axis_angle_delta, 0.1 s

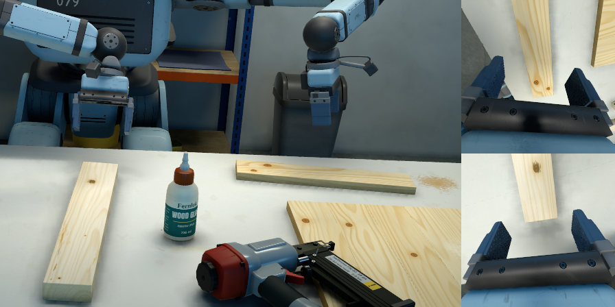R 567 27 872, 49 -4 -87, -9 -100 0, 94. L 549 507 919, 9 18 -98, 91 -42 0, 94. Camera 2092 27 1420, -92 17 -36, 14 99 10

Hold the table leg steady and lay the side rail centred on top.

right position: 0.0 0.0 -0.3; rotation: -0.07 -1.00 0.00 0.3
left position: 0.2 0.6 -1.9; rotation: 0.17 -0.04 0.98 8.6
